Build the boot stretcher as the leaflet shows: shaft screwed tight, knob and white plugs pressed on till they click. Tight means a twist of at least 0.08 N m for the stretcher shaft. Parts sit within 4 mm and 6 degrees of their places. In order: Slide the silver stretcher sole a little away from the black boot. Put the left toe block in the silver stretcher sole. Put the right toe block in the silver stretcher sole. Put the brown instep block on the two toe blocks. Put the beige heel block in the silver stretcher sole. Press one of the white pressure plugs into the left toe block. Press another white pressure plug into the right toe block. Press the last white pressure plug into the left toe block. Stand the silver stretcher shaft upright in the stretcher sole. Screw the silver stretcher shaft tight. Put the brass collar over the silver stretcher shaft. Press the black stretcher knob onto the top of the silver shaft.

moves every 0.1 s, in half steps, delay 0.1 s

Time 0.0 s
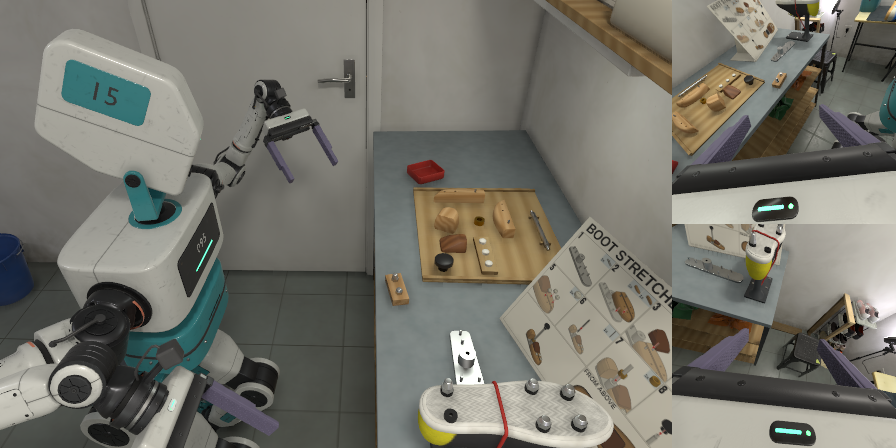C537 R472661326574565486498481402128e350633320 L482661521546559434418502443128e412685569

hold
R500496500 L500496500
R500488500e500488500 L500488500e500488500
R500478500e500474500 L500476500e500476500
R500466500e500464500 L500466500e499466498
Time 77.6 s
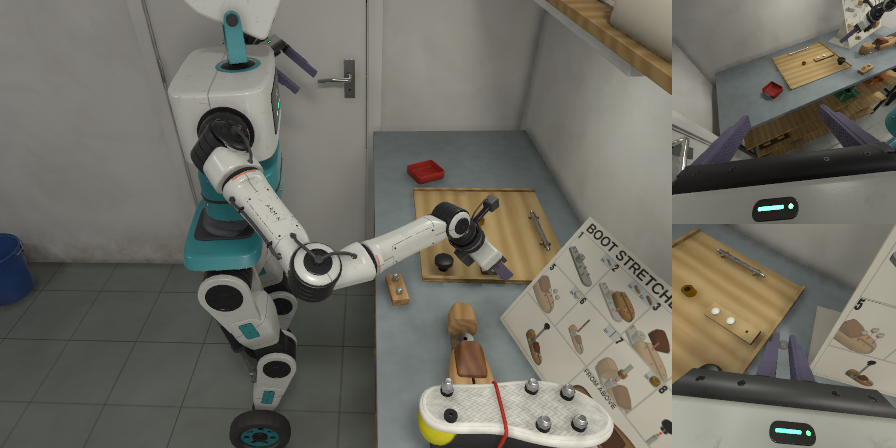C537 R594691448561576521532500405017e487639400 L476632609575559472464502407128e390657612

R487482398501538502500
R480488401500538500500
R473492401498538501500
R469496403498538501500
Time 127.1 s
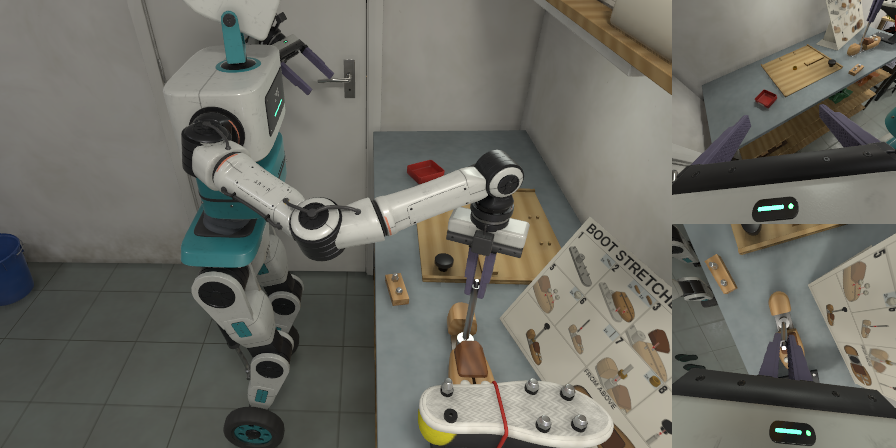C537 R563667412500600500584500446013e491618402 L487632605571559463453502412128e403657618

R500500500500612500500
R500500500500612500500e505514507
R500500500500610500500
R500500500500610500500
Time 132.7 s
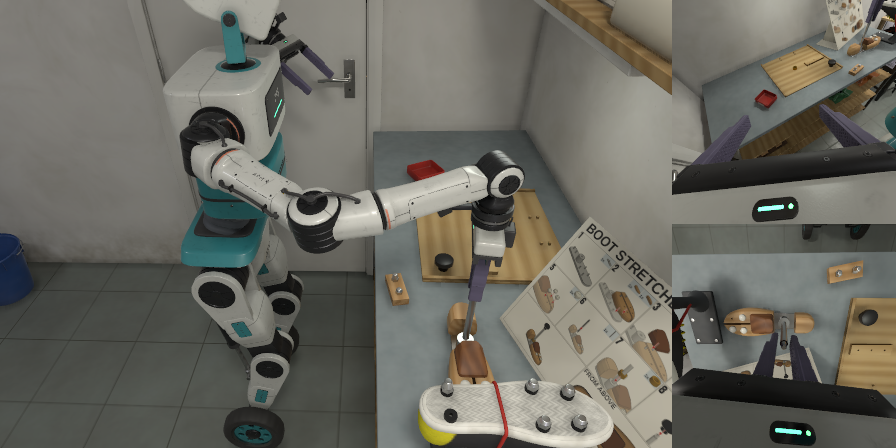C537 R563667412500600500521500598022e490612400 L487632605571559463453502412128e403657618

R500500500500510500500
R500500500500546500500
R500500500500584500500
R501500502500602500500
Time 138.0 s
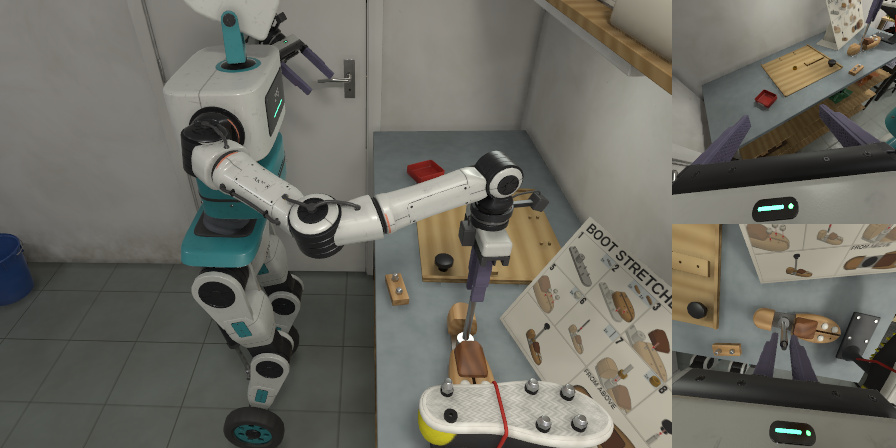C537 R563668412500600500509500400022e490615401 L487632605571559463453502412128e403657618

R500500500502396499500
R500500500500396500500
R501500502500394500500
R501500502500394500500
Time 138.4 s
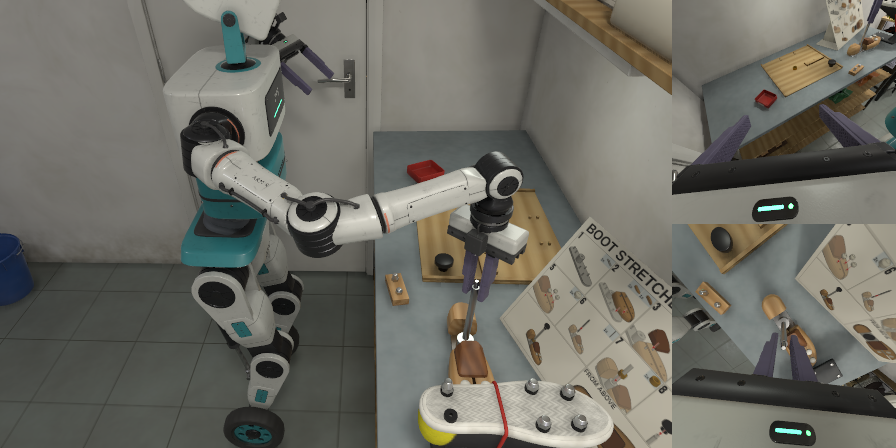C537 R563668412501600500577500436022e490614400 L487632605571559463453502412128e403657618

R500500500500396500500
R499498498500396500500
R499500498500394500500
R498500501500394500500
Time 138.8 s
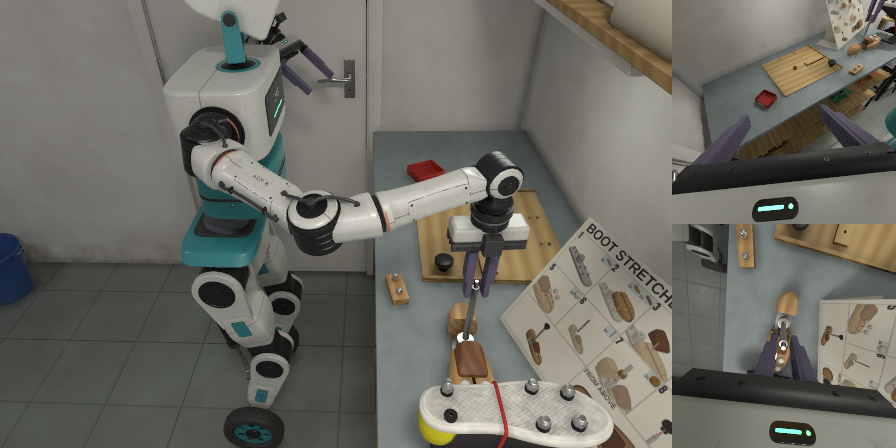C537 R563668412500600501600500510022e490613400 L487632605571559463453502412128e403657618

R498500501498396501500
R500500500498396501500
R502500499500394500500
R500500500500402500478
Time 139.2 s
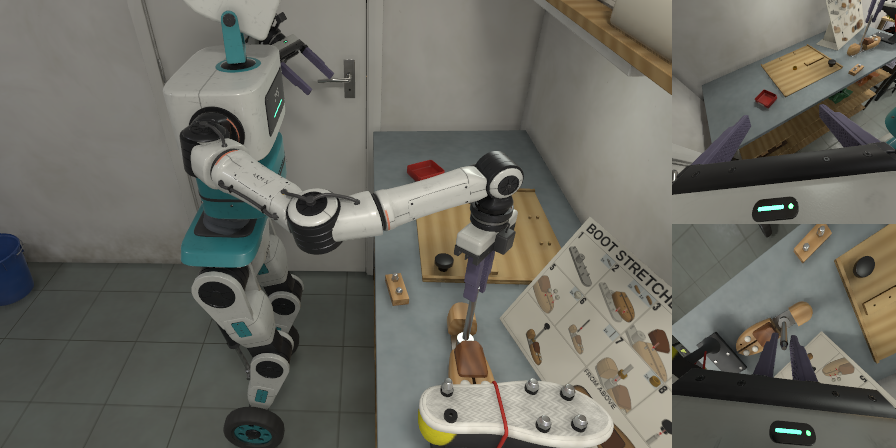C537 R563668412500600500563500578022e490612400 L487632605571559463453502412128e403657618

R500500500500440500500
hold
hold
R500500500500510500500
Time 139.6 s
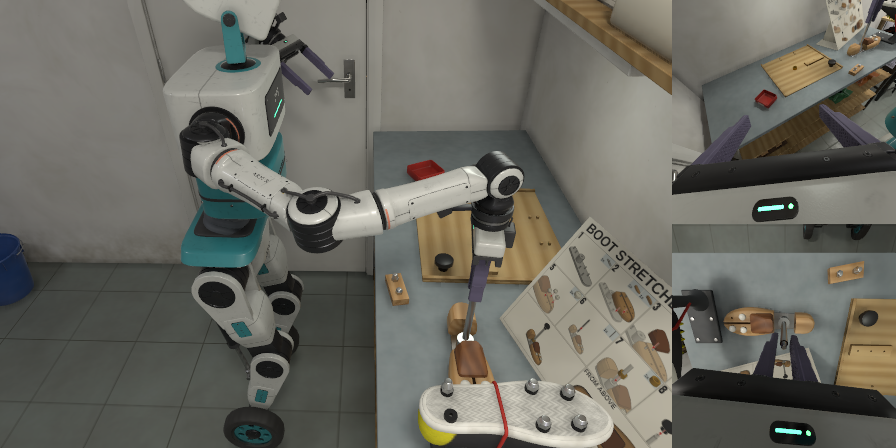C537 R563668412500600500521500598021e490611400 L487632605571559463453502412128e403657618

R500500500500546500500
R500500500500584500500
R500500500500602500500
R500500500500604500500
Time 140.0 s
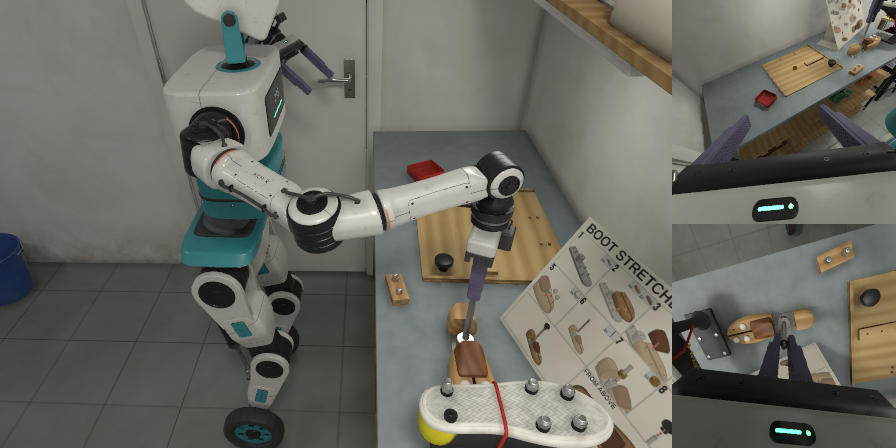C537 R563668412500600500552500586013e490612400 L487632605571559463453502412128e403657618

R501500502500604500500
R501500502500606500500
R501500502500606500500
R501500502500604500500
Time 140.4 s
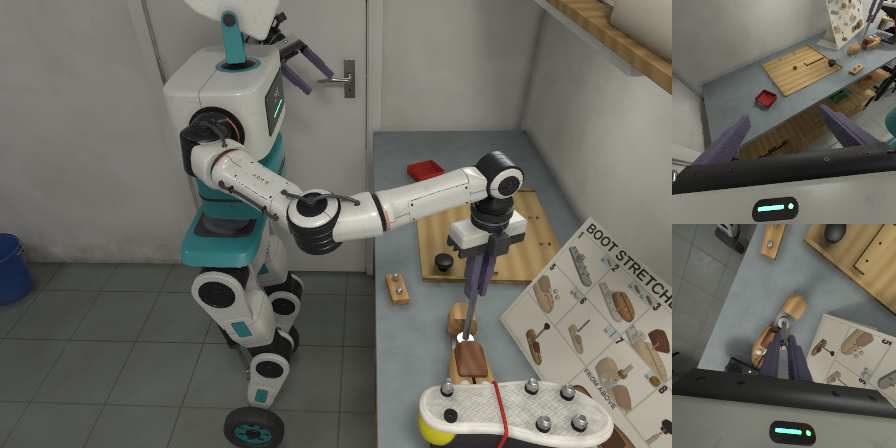C537 R563668412500600500597500523013e490613400 L487632605571559463453502412128e403657618

R501500502500604500500
R501500502500606500500
R501500502500606500500
R501500502500604500500
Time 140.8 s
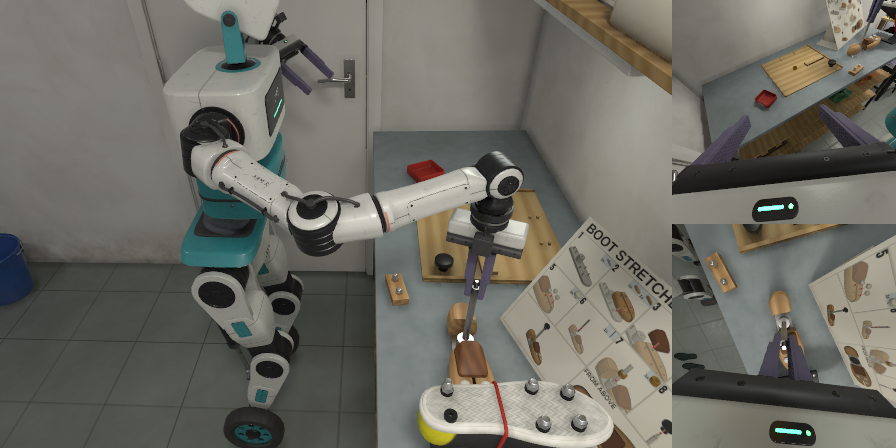C537 R563668412500600500585500447013e490613400 L487632605571559463453502412128e403657618

R501500502500604500500
R500500500500606500500e501514504
R502500499500606500500
R502500499500604500500
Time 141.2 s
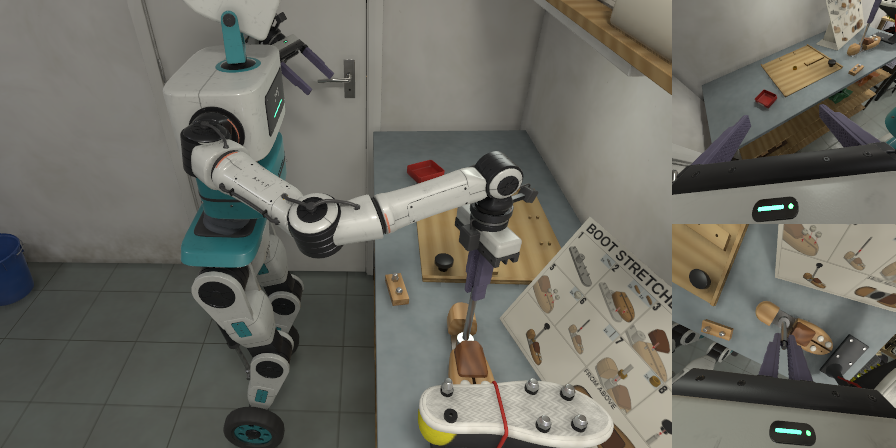C537 R563668412500600500523500403013e490615401 L487632605571559463453502412128e403657618

R500500500499604498500
R500500500499606498500
R502500499500606500500
R502500499500606500500
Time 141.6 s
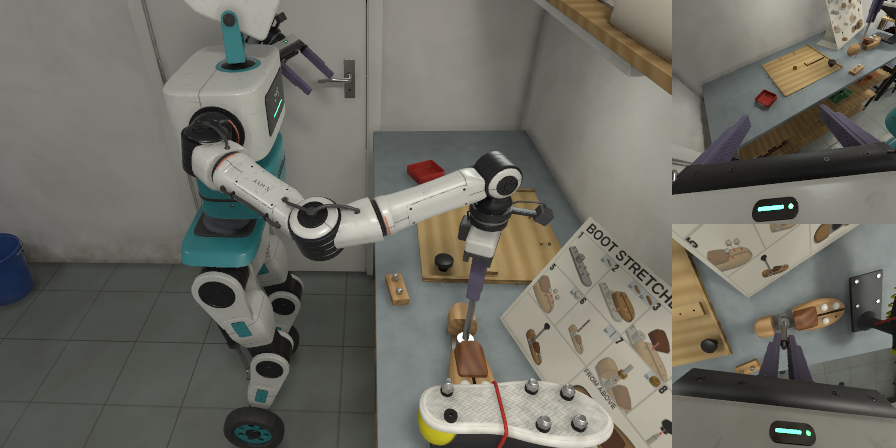C537 R563668412500600500447500415013e490617401 L487632605571559463453502412128e403657618

R500500500500606500500
R500500500499604498500
R500500500500604500500
R500500500500606500500
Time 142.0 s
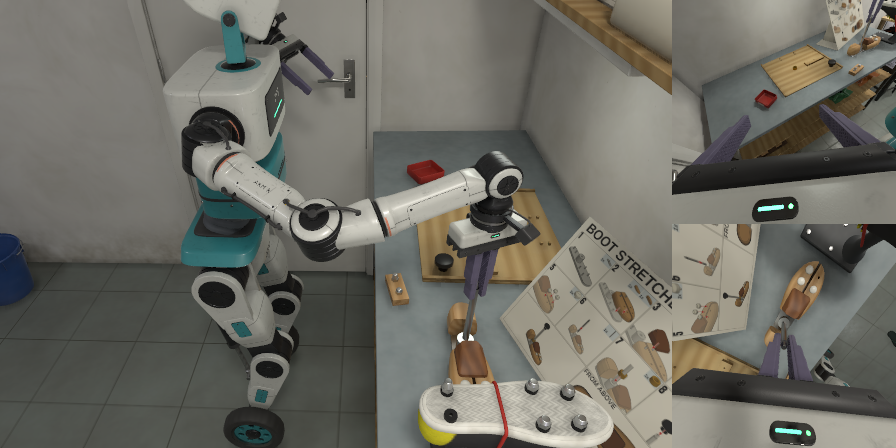C537 R563668412500600500402500478013e491618402 L487632605571559463453502412128e403657618

R500500500500606500500
R500500500500604500500
R500500500500604500500
R500500500500598500500
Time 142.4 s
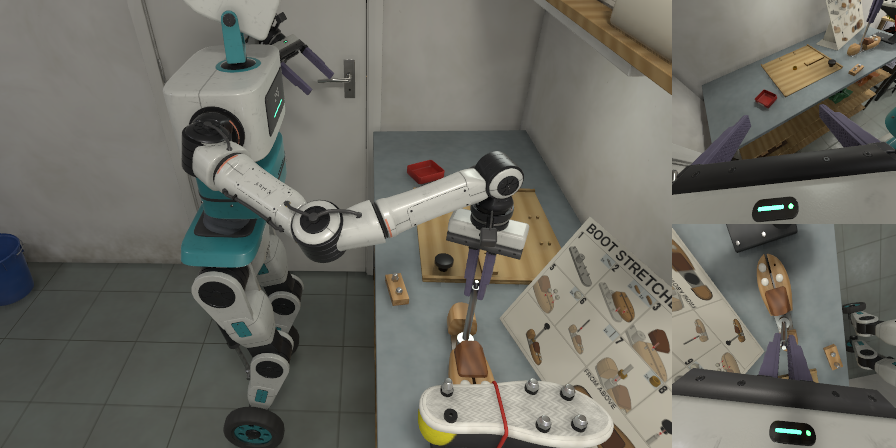C537 R563668412500600500416500554013e491619403 L487632605571559463453502412128e403657618

R500500500500562500500
R500500500500522500500
hold
hold
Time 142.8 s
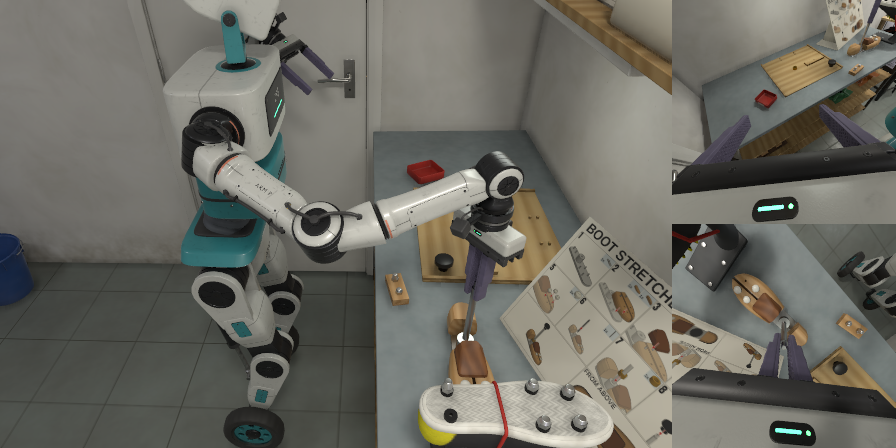C537 R563668412500600500450500586013e491620403 L487632605571559463453502412128e403657618

R500500500500498500515
R500500500500498500509
R500500500500498500500
R500500500500490500500
R500500500500454500500
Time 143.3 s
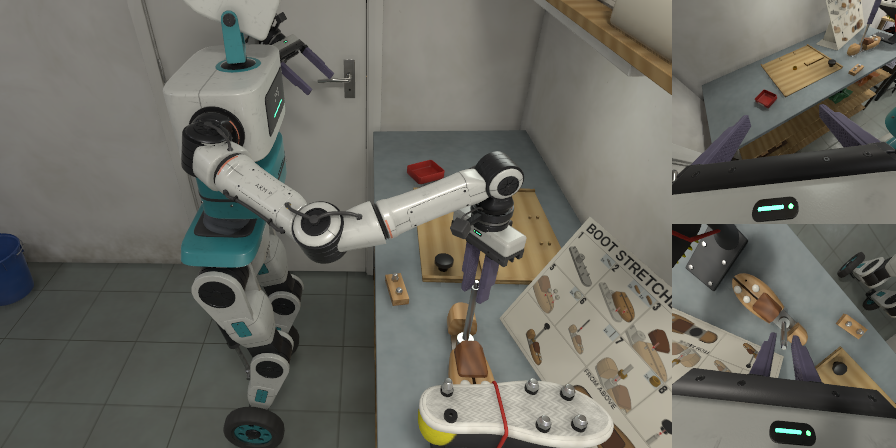C537 R563668412500600500449500586028e491620403 L487632605571559463453502412128e403657618

R500500500500416500500
R500500500500400500500
R500500500500396500500
R500500500500394500500
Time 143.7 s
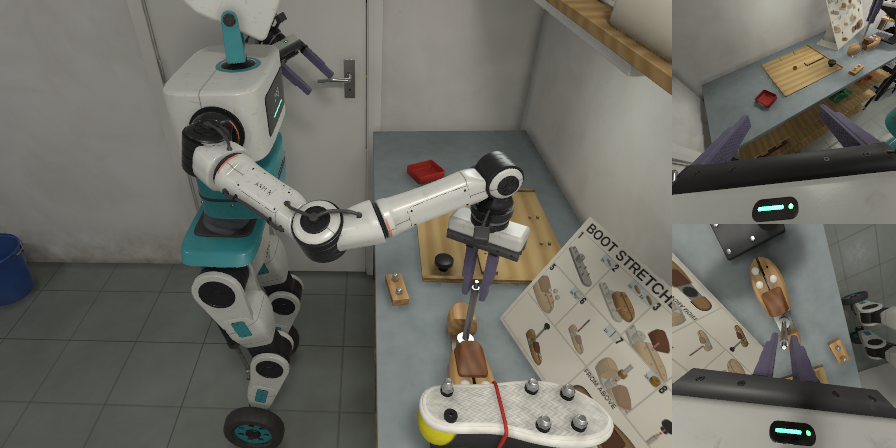C537 R563668412500600500413500549022e491619403 L487632605571559463453502412128e403657618

R500500500500394500500
R500500500500396500500
R500500500500396500500
R500500500500394500500
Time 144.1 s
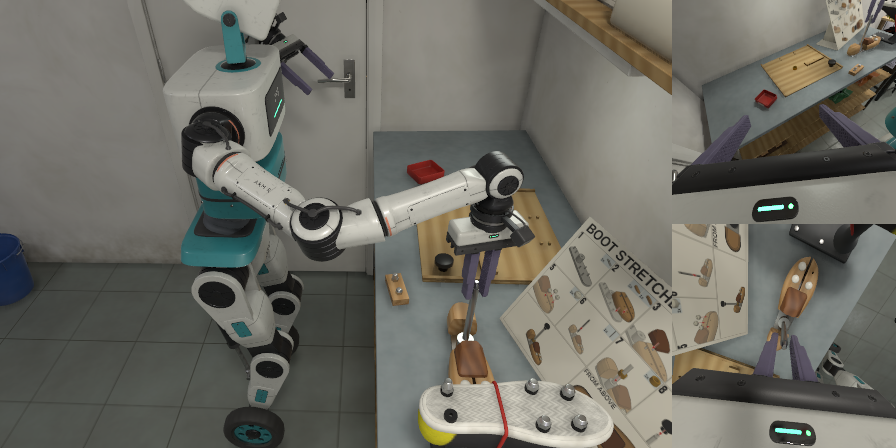C537 R563668412500600500404500472022e491618402 L487632605571559463453502412128e403657618

R500500500500394500500
R502500499500396500500
R502500499500396500500
R500500500500396500500
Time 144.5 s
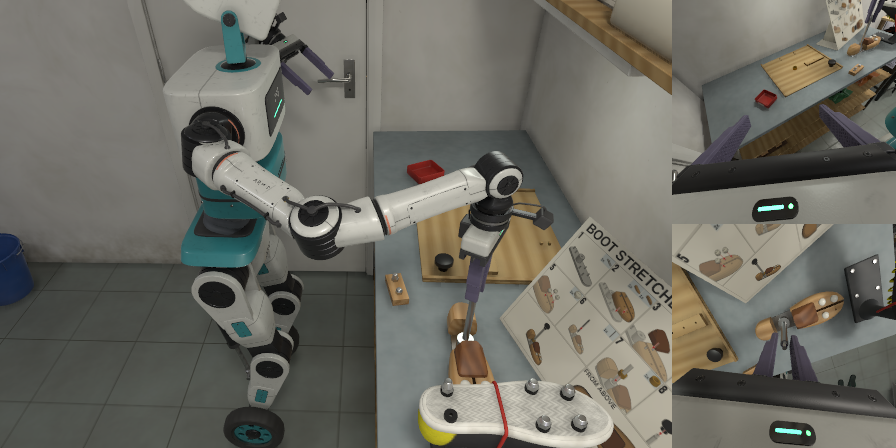C537 R563668412500600499452500412022e490616401 L487632605571559463453502412128e403657618

R498500501502394499500
R500500500500394500500
R500500500500396500500
R501498502500396500500
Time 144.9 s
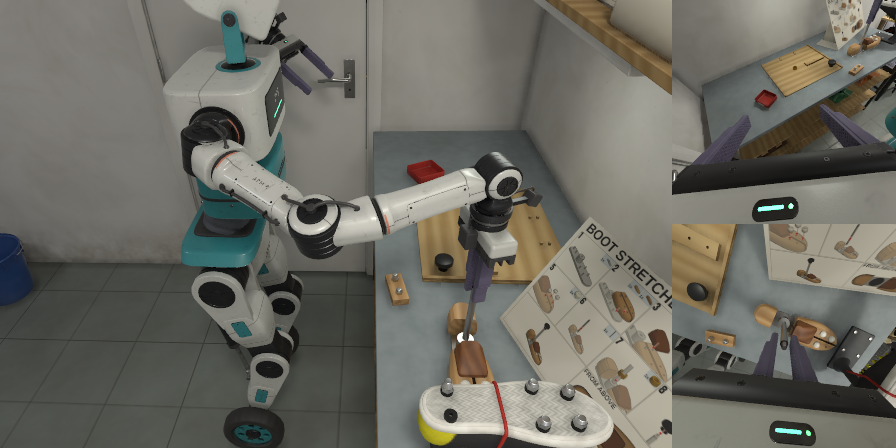C537 R563668412500600500529500404022e490615401 L487632605571559463453502412128e403657618

R500500500500394500500
R500500500500394500500
R500500500501396502500
R500500500501396502500
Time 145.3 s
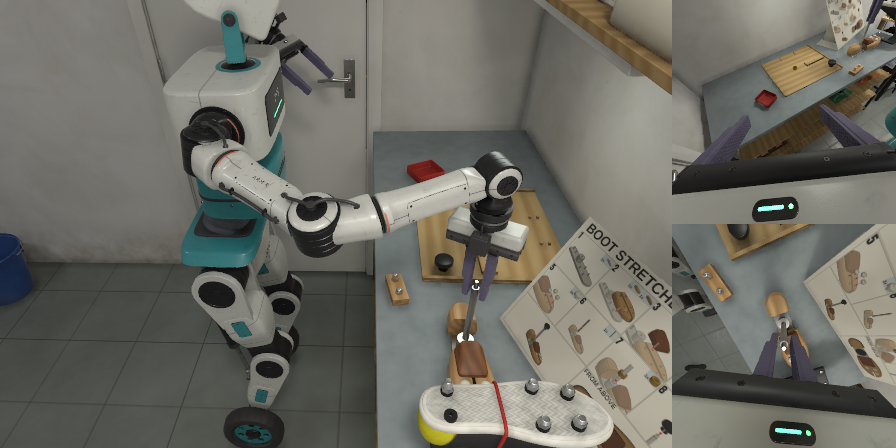C537 R563668412501600500588499453022e490614400 L487632605571559463453502412128e403657618

R500500500500394500500
R500500500500394500500
R500500500500396500500
R500500500500396500500
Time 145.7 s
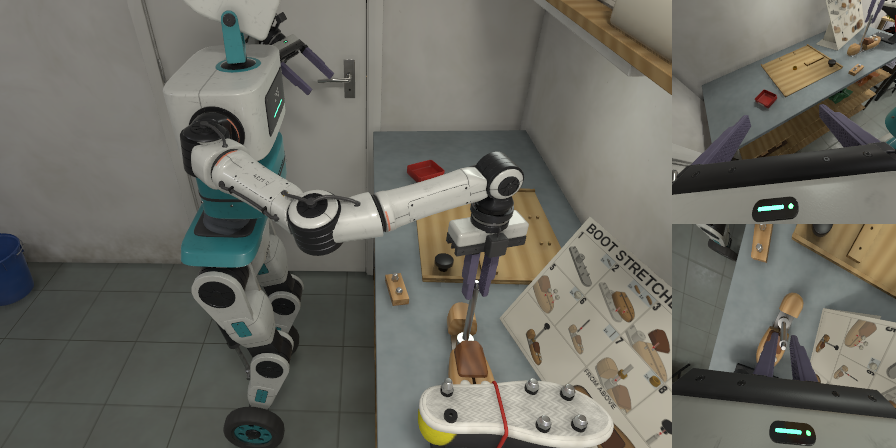C537 R563668412500600500595500530022e490613400 L487632605571559463453502412128e403657618

R500500500500394500500
R500500500500394500500
R500500500500402500478
R499500498500440500500
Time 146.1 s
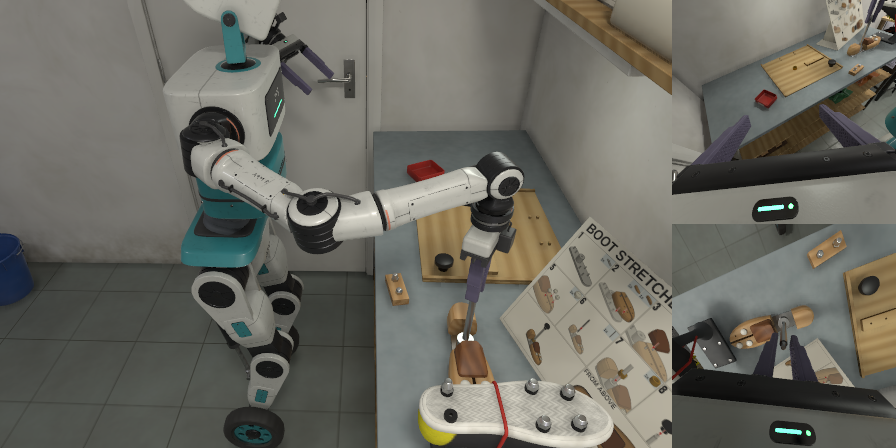C537 R563668412500600500546500589022e490612400 L487632605571559463453502412128e403657618

hold
R500500500
R500500500500510500500
R500500500500546500500
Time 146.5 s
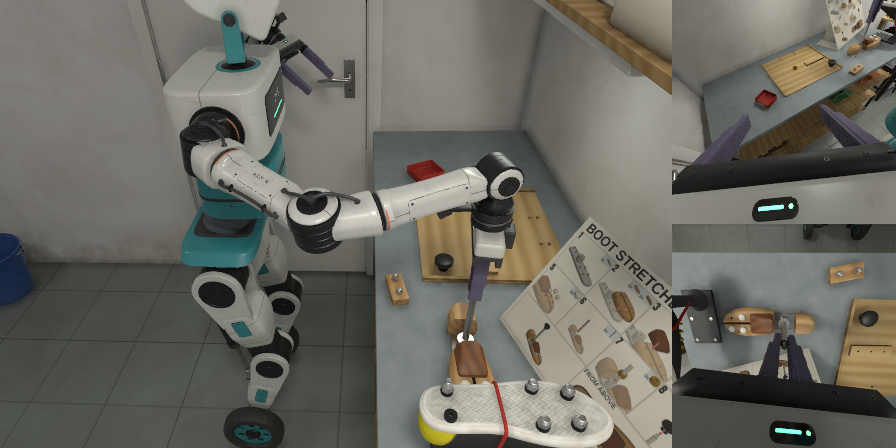C537 R563668412500600500521500598013e490612400 L487632605571559463453502412128e403657618

R500500500500584500500
R500500500500602500500
R500500500500606500500
R500500500500606500500
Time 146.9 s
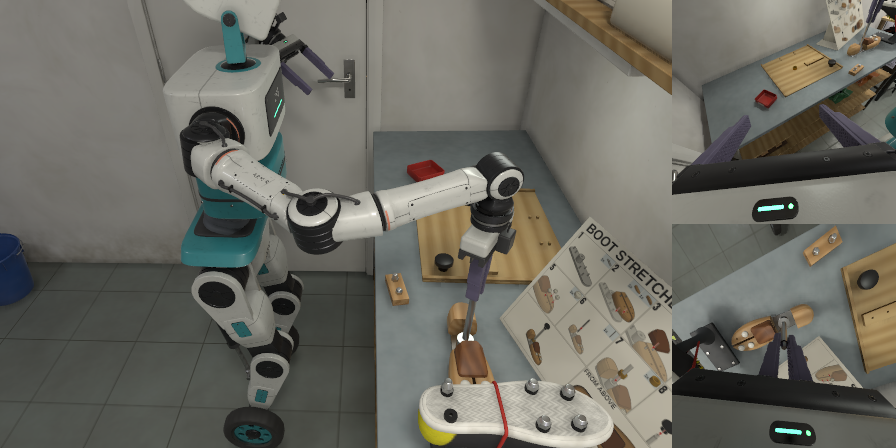C537 R563668412500600500567500574013e490612400 L487632605571559463453502412128e403657618

R501500502500604500500
R501500502500604500500
R500500500500606500500
R500500500500606500500
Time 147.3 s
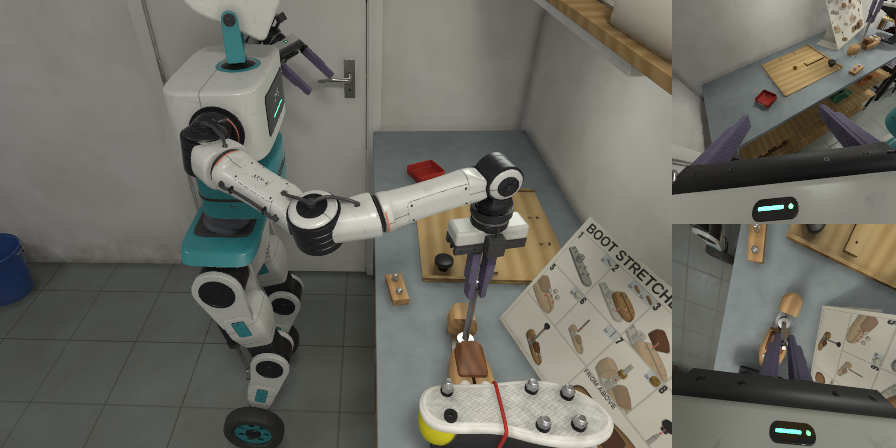C537 R563668412500600500600500504013e490613400 L487632605571559463453502412128e403657618

R500500500500604500500
R501500502500604500500
R501500502500606500500
R500500500500606500500
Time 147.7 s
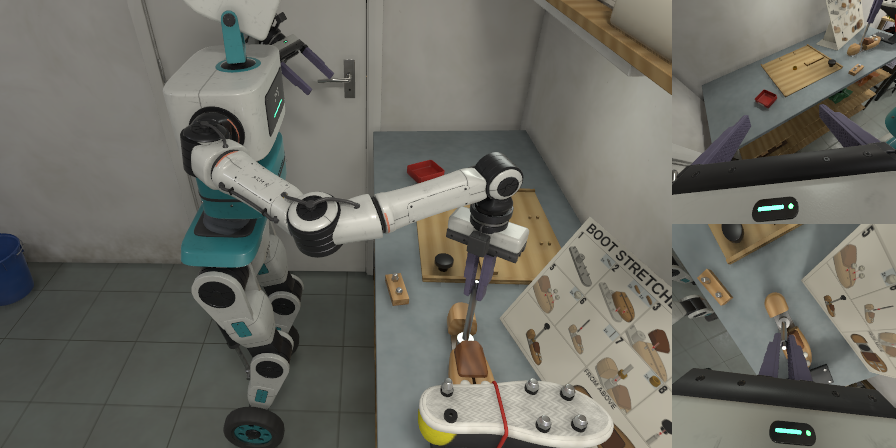C537 R563668412500600500573500432013e490614400 L487632605571559463453502412128e403657618

R500500500500604500500
R500500500500604500500
R500500500500606500500
R500500500500606500500
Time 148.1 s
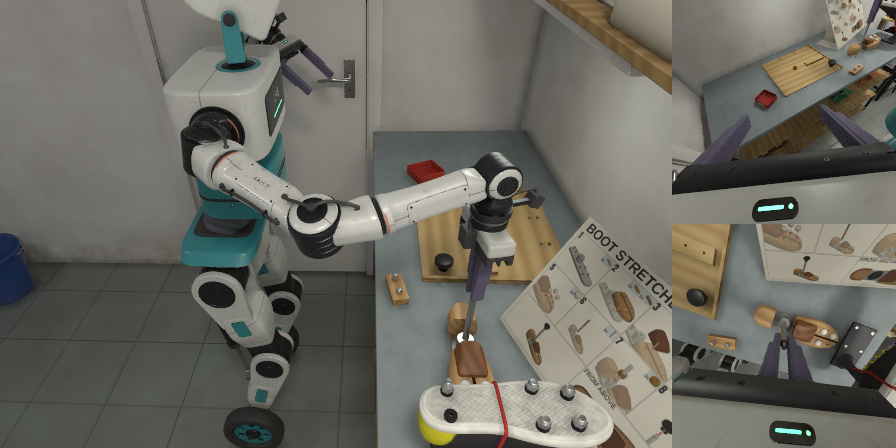C537 R563668412500600500503500400013e490615401 L487632605571559463453502412128e403657618

R500500500500604500500e504512505
R500500500500604500500
R500500500500606500500
R500500500500606500500
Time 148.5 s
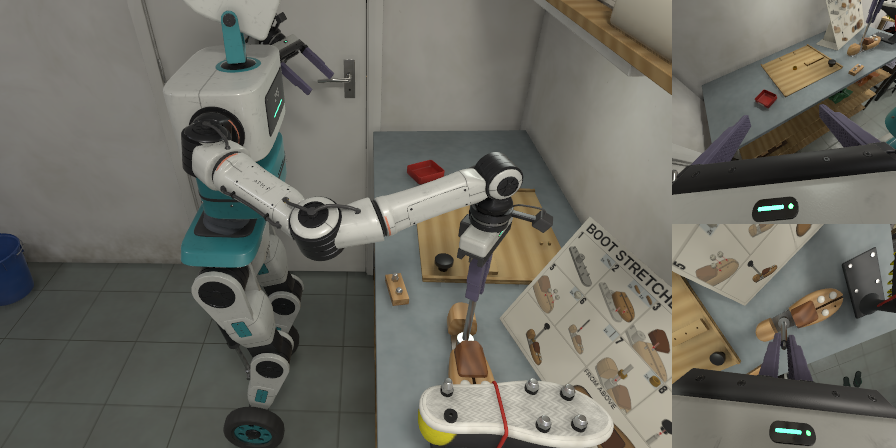C537 R563668412500600500431500427013e490617401 L487632605571559463453502412128e403657618

R500500500500606500500
R500500500500604500500
R500500500500604500500
R500500500500606500500
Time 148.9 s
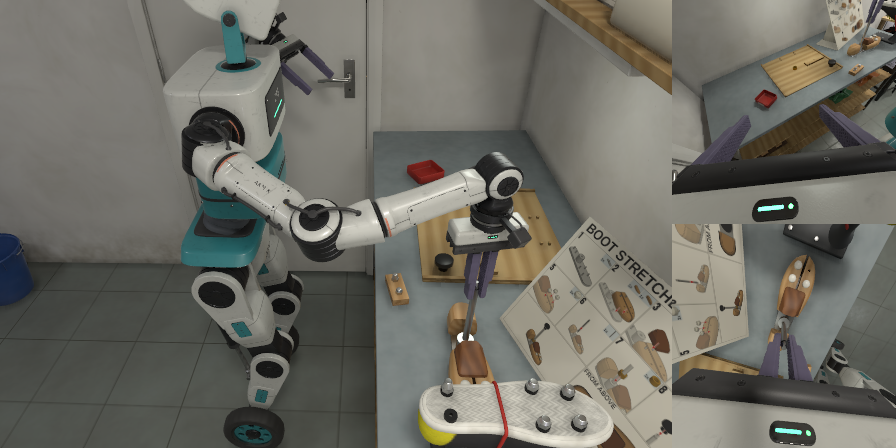C537 R563668412500600500400500498013e491618402 L487632605571559463453502412128e403657618

R500500500500606500500
R500500500500604500500
R500500500500598500500
R500500500500562500500
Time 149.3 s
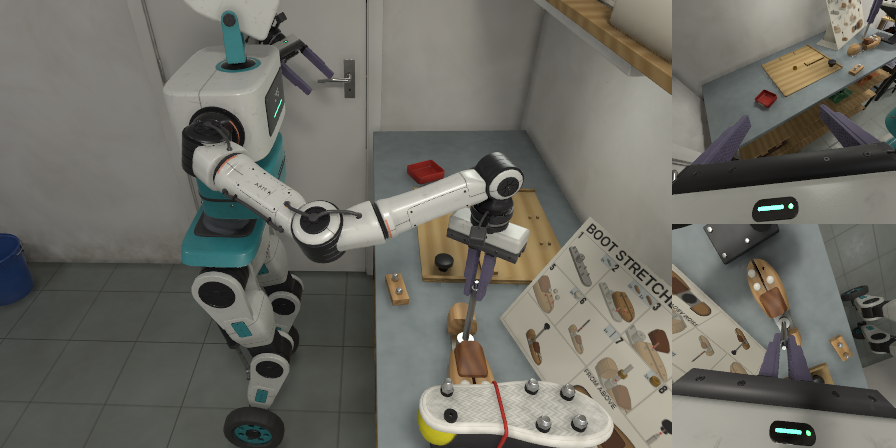C537 R563668412500600500428500569013e491620403 L487632605571559463453502412128e403657618

R500500500500522500500
hold
hold
R500500500500498500514
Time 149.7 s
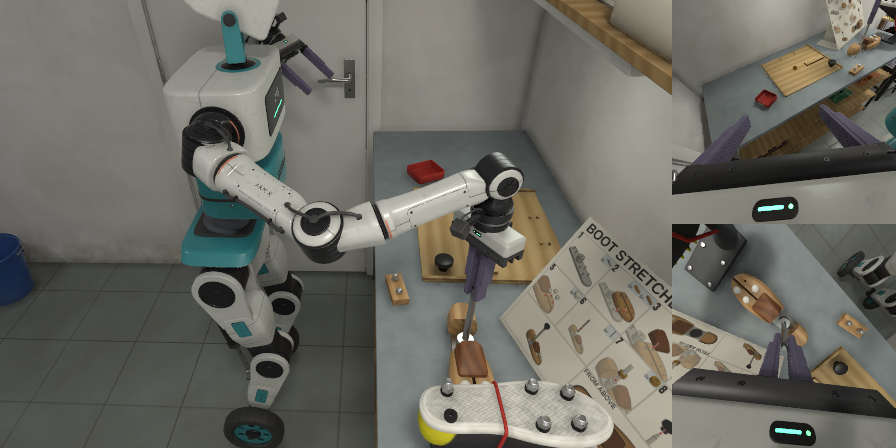C537 R563668412500600500450500587013e491620403 L487632605571559463453502412128e403657618

R500500500500498500509
R500500500500498500500
R500500500500490500500
R500500500500454500500
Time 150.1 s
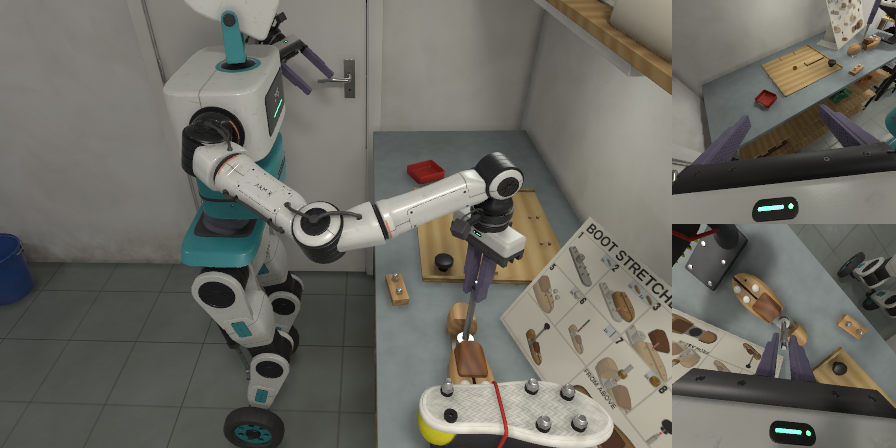C537 R563668412500600500448500585027e491620403 L487632605571559463453502412128e403657618

R500500500500416500500
R500500500500400500500
R500500500500396500500
R500500500500394500500
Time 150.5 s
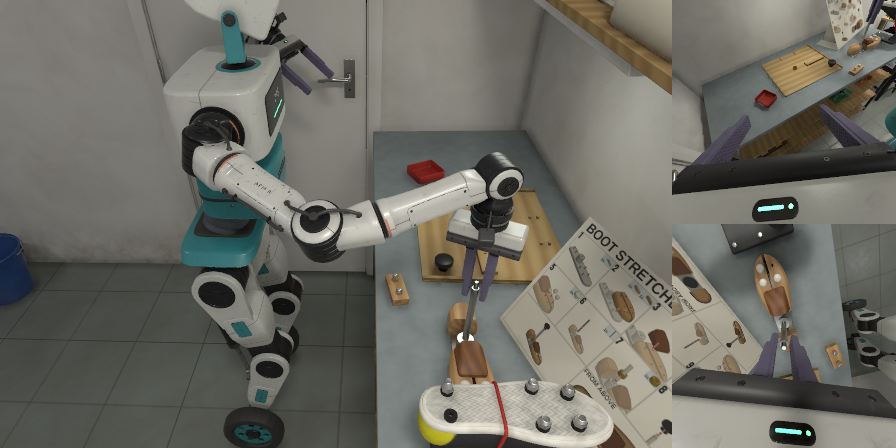C537 R563668412500600500409500540022e491619403 L487632605571559463453502412128e403657618

R500500500500394500500
R500500500500394500500
R500500500500396500500
R500500500500396500500
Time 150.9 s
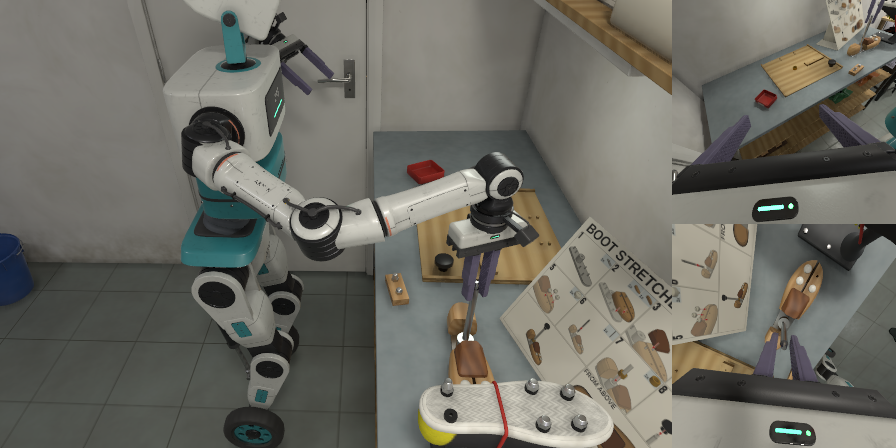C537 R563668412500600500407500463022e491617402 L487632605571559463453502412128e403657618

R500500500500394500500
R502500499500394500500
R502500499500396500500
R500500500502396499500
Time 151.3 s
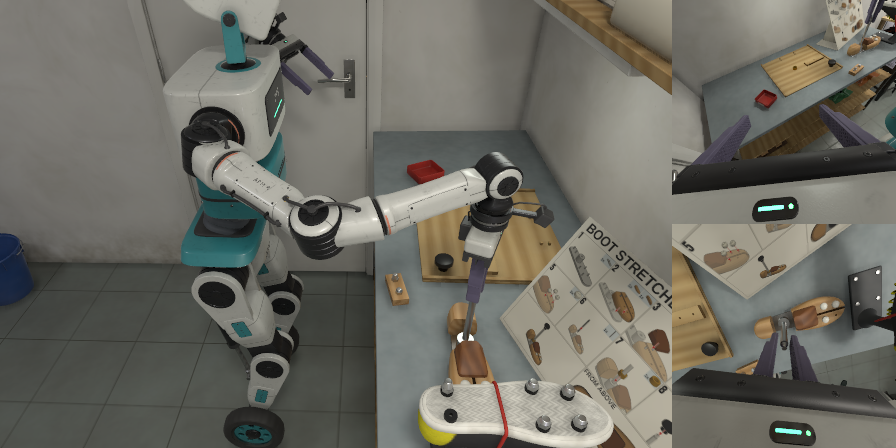C537 R563669412500600499461499408022e490616401 L487632605571559463453502412128e403657618

R498500501502396499500
R500500500500394500500
R501498502500394500500
R501500502500396500500
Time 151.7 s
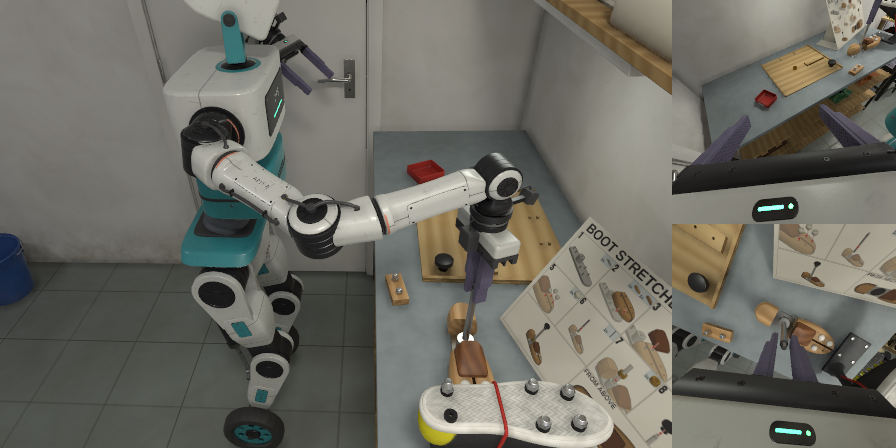C537 R563668412500600500538500408022e490615401 L487632605571559463453502412128e403657618

R500500500500396500500
R499500498500394500500
R499500498500394500500
R500500500500396500500
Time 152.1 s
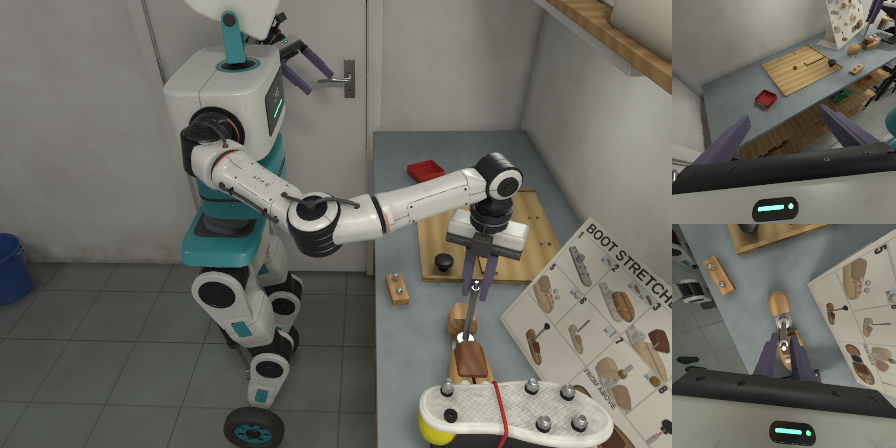C537 R563668412500600500593500462022e490614400 L487632605571559463453502412128e403657618

R500500500500396500500
R500500500500394500500
R500500500501394502500
R500500500501396502500
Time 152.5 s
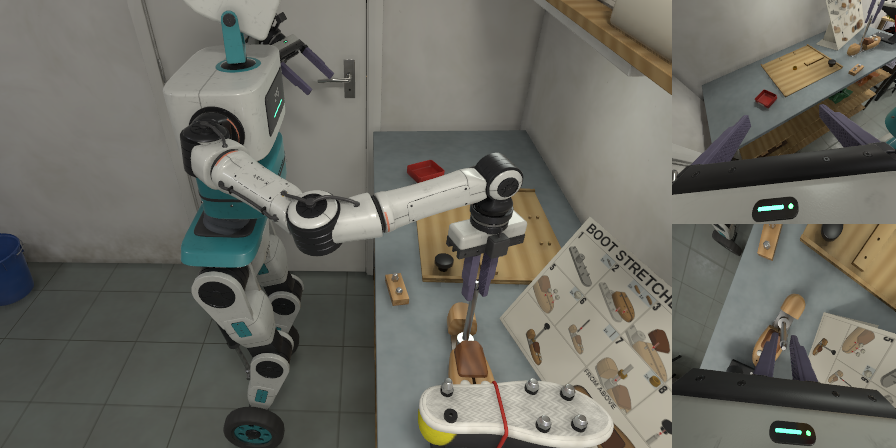C537 R563668412500600500592500539022e490613400 L487632605571559463453502412128e403657618

R500500500500396500500
R500500500500394500500
R500500500500402500500
R501500502500440500500
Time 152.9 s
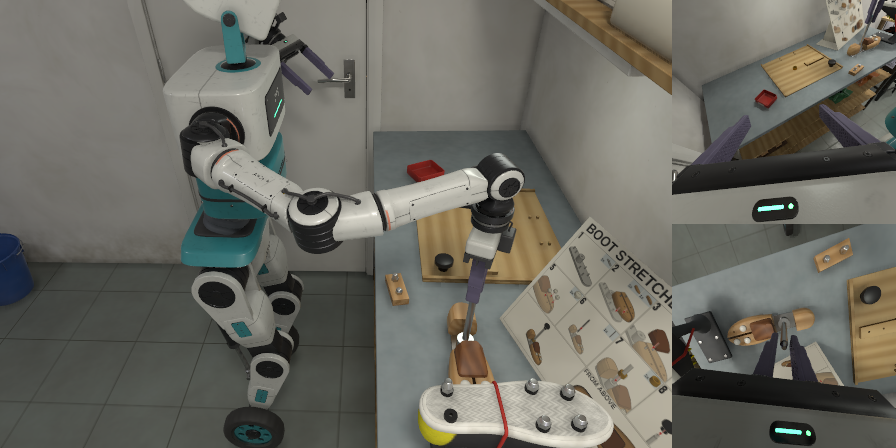C537 R563668412499600500538500593022e490612400 L487632605571559463453502412128e403657618

R500500500500478500500
hold
R500500500500500500478
hold
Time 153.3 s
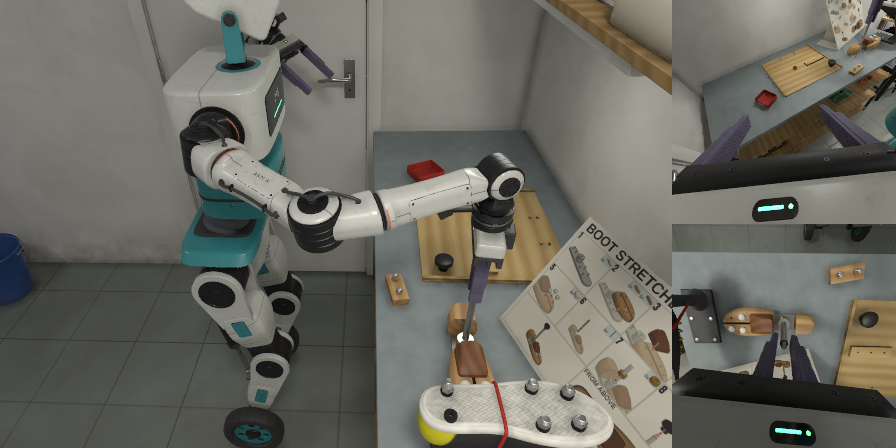C537 R563668412499600500520500598022e490612400 L487632605571559463453502412128e403657618

hold
hold
hold
hold
R500500500500508500500
